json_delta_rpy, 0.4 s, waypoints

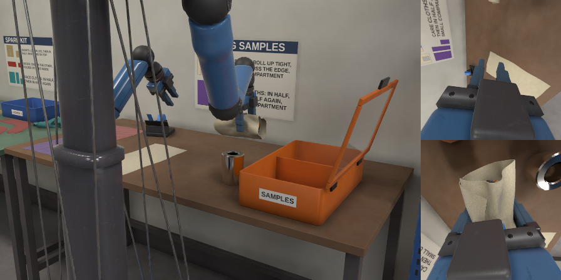R 610 -42 181, 12 0 -99, -99 0 -12, 82. L 449 191 282, 67 0 -74, -74 0 -67, 30. Base. Camera -787 -800 560, 80 53 -27, 55 -83 0

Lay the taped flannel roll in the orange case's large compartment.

{"right": {"position": {"x": -1.3, "y": -0.2, "z": 4.3}, "rotation": {"roll": 0.2, "pitch": -0.1, "yaw": -0.1}, "grip": 0.77}, "left": {"position": {"x": -1.3, "y": -0.4, "z": 0.7}, "rotation": {"roll": 0.0, "pitch": -0.1, "yaw": 0.0}}, "base": {"forward": -5.2, "left": -14.9, "turn_left": 0.0}}
